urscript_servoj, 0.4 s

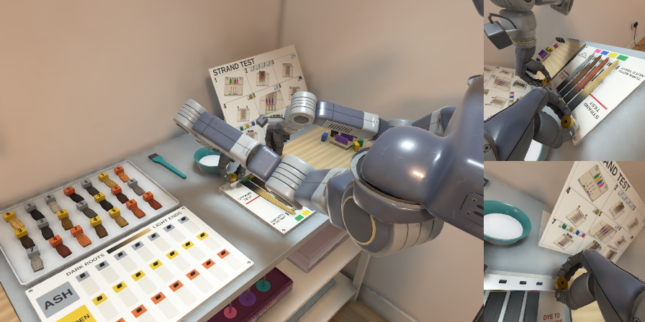R joints 27 53 -68 86 15 -92 67, 583 -154 59, 0 -1 -100, 90 -44 1, 22, tips 14 27 125, 24 64 126, 5 63 125, -10 43 56, -22 41 51. L joints -22 64 43 41 -1 -104 -99, 582 27 58, 0 0 -100, 19 98 0, 21, tips 16 -28 124, 24 -63 125, 6 -65 125, -10 -42 56, -22 -42 51. Torso joints 541. Base. Camera -43 627 692, 58 -59 -56, -70 -72 3
servoj([0.4685, 0.9316, -1.1839, 1.5019, 0.2557, -1.6020, 1.1669]) # right
rq_move(197) # right
set_thumb([0.014, 0.027, 0.125]) # right
set_index([0.024, 0.064, 0.126]) # right
set_middle([0.005, 0.063, 0.125]) # right
set_ring([-0.010, 0.043, 0.056]) # right
set_little([-0.022, 0.041, 0.051]) # right
servoj([-0.3864, 1.1241, 0.7467, 0.7228, -0.0256, -1.8212, -1.7218]) # left
rq_move(199) # left
set_thumb([0.016, -0.028, 0.124]) # left
set_index([0.024, -0.063, 0.125]) # left
set_middle([0.006, -0.065, 0.125]) # left
set_ring([-0.010, -0.042, 0.056]) # left
set_little([-0.022, -0.042, 0.051]) # left
set_torso([0.541])
set_base([0.000, 0.000, 0.0000])

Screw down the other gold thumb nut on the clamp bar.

servoj([0.7165, 0.9712, -1.2421, 1.5126, 0.7546, -1.1882, 0.2850]) # right
rq_move(180) # right
set_thumb([0.014, 0.025, 0.125]) # right
set_index([0.024, 0.069, 0.126]) # right
set_middle([0.005, 0.067, 0.125]) # right
set_little([-0.021, 0.041, 0.051]) # right
servoj([-0.6743, 0.9247, 0.9115, 1.2495, -0.1249, -1.5692, -1.0969]) # left
rq_move(182) # left
set_thumb([0.016, -0.025, 0.124]) # left
set_index([0.024, -0.066, 0.125]) # left
set_middle([0.006, -0.068, 0.125]) # left
set_little([-0.021, -0.041, 0.051]) # left
set_torso([0.540])
